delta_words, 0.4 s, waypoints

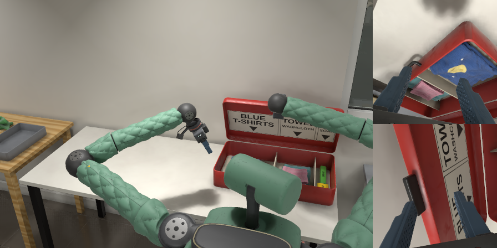R 429 729 1607, 28 50 82, -15 87 -47, 50. L 78 866 1496, 45 89 5, -16 2 99, 59. Base. Camera 1146, -1 44 90, 100 3 0

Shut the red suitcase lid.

R right 10 up 37 away 36 tipnear 27 tipleft 9 close 10 L right 0 B500500500
